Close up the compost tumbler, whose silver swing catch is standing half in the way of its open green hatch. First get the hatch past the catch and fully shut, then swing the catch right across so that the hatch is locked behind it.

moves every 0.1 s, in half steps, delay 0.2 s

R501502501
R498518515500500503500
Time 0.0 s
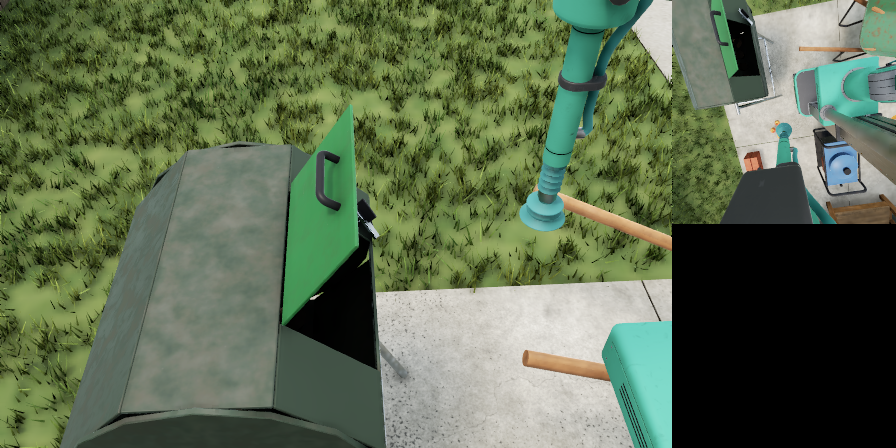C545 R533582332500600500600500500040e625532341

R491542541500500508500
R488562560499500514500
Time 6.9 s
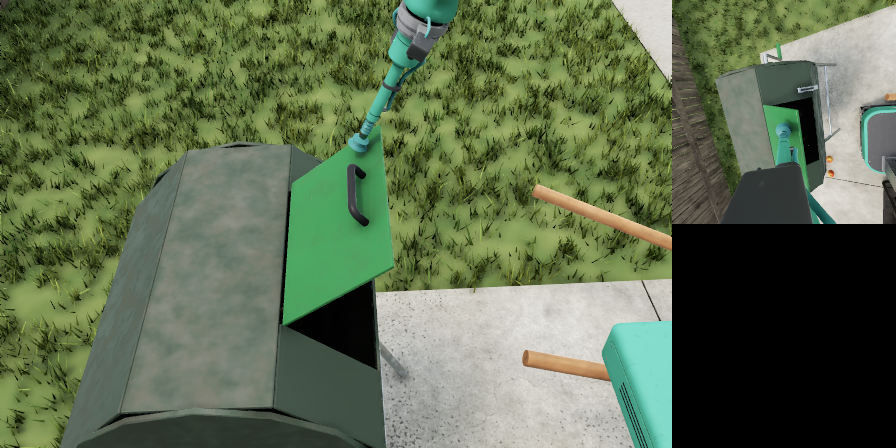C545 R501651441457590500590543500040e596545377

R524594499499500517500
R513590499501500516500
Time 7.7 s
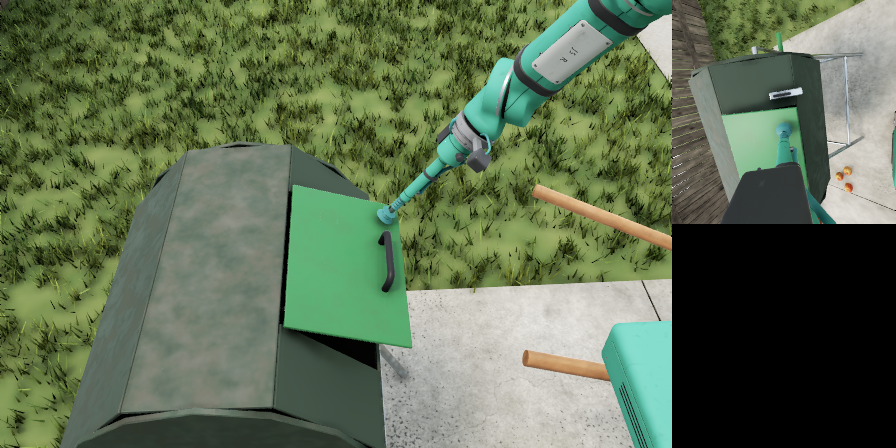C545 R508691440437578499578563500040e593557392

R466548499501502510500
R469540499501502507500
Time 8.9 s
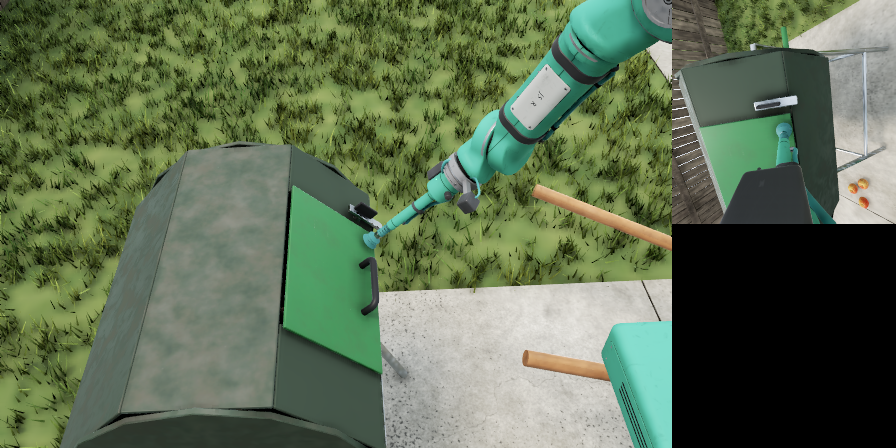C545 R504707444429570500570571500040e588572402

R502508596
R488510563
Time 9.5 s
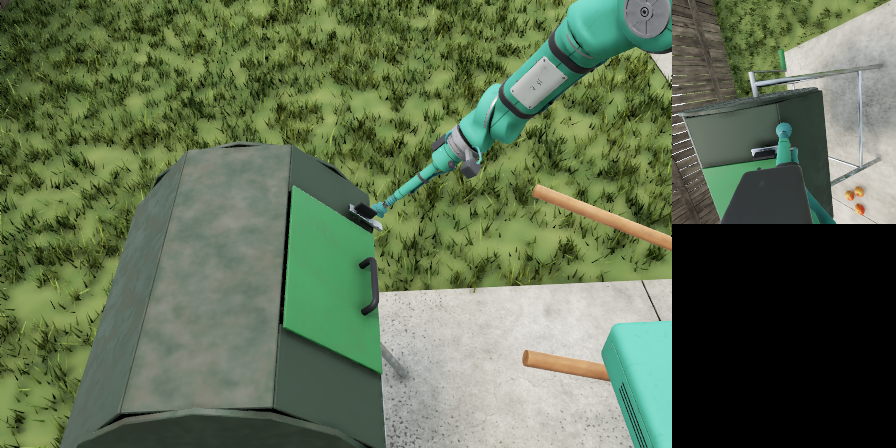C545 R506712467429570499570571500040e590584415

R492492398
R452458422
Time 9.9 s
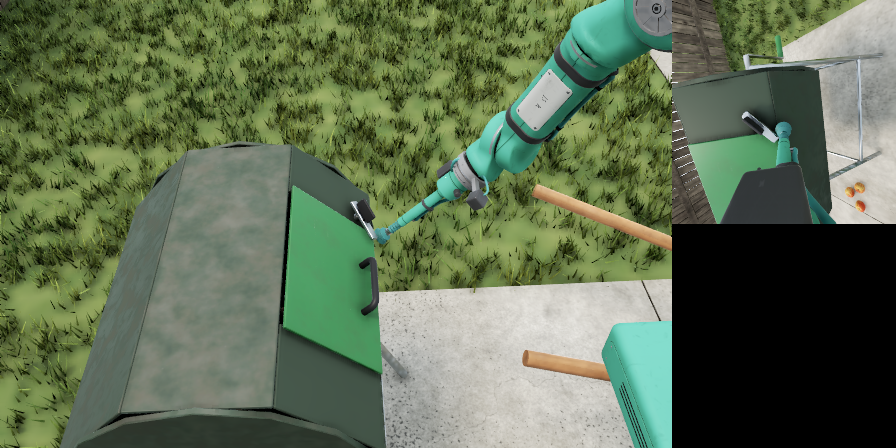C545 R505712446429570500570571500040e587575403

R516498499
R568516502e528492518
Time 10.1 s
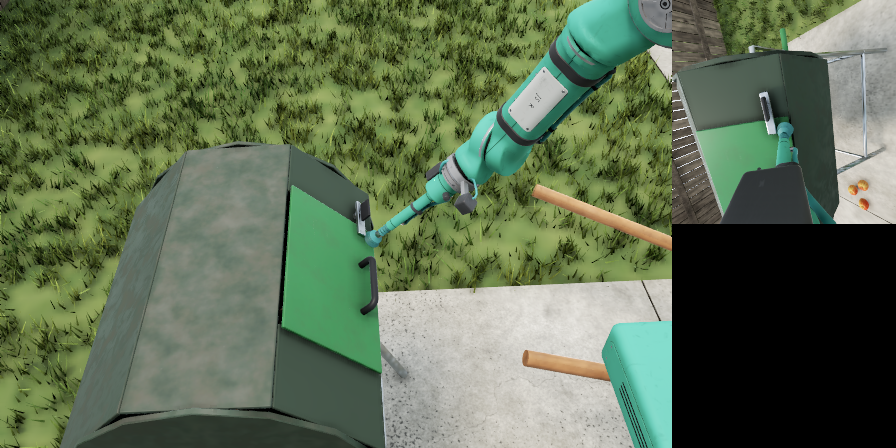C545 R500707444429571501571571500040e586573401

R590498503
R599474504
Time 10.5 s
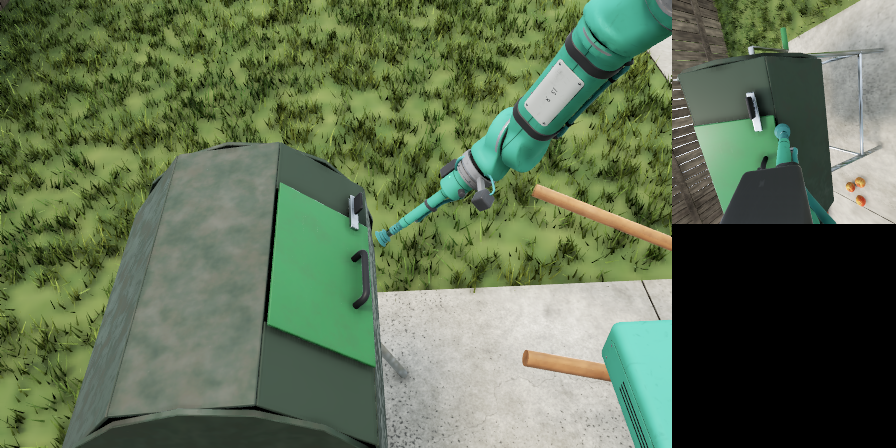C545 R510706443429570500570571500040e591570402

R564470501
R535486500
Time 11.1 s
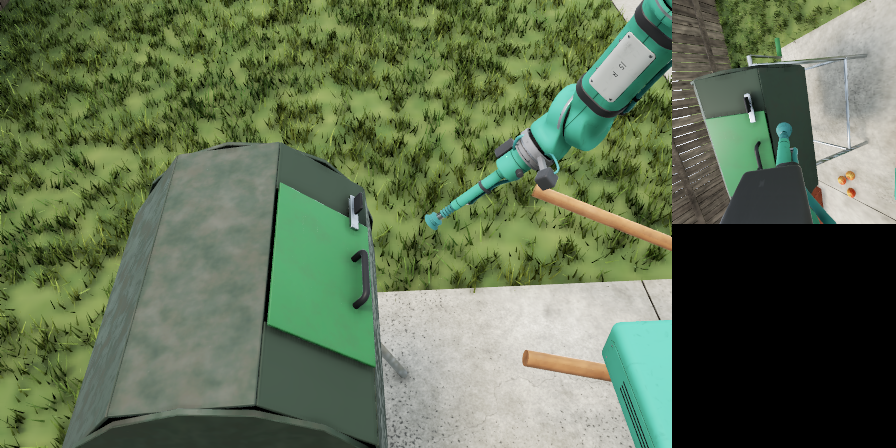C545 R530697444429570500570571500040e604561399

hold
hold
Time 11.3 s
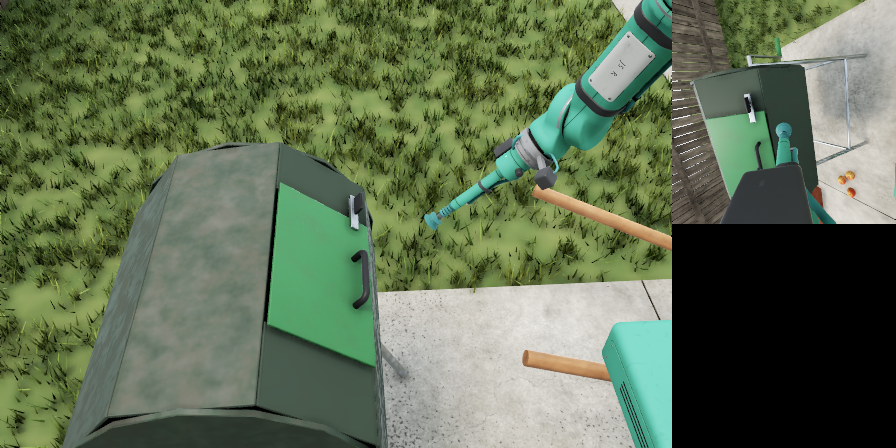C545 R529697444429570500570571500040e604561399

hold
hold
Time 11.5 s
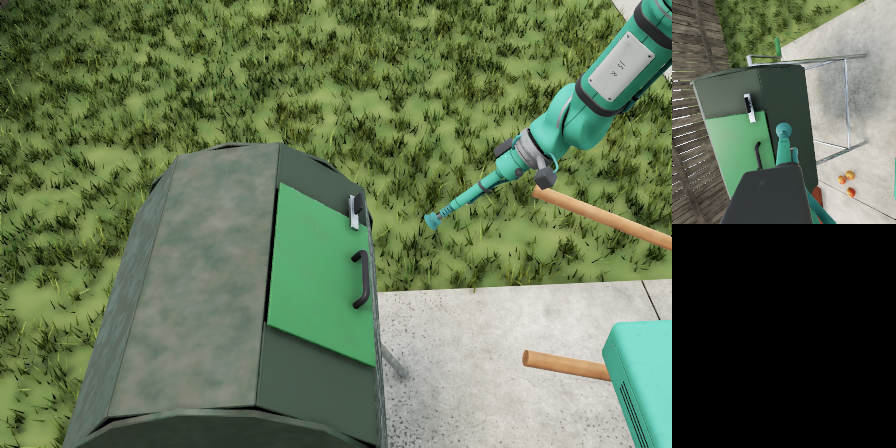C545 R529697444429570500570571500040e604561399

hold
hold
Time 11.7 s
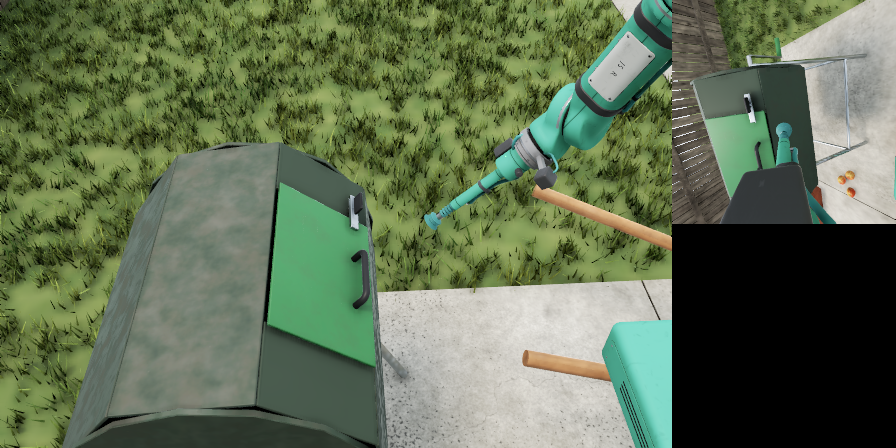C545 R529697444429570500570571500040e604561399

hold
hold
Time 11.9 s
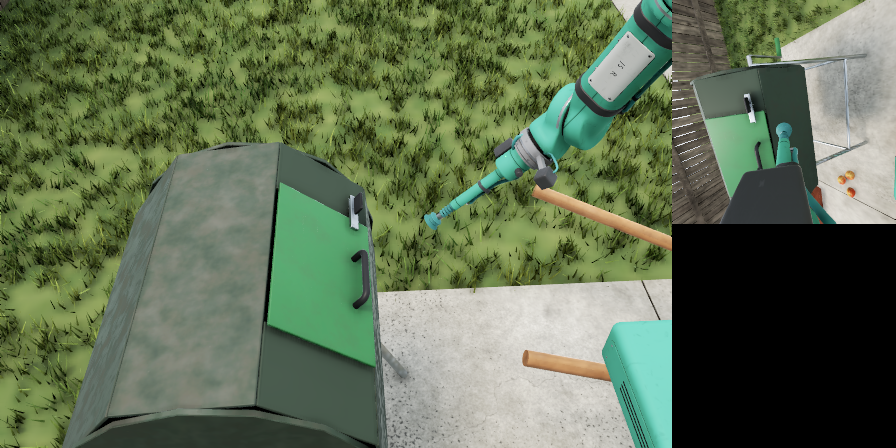C545 R529697444429570500570571500040e604561399

done
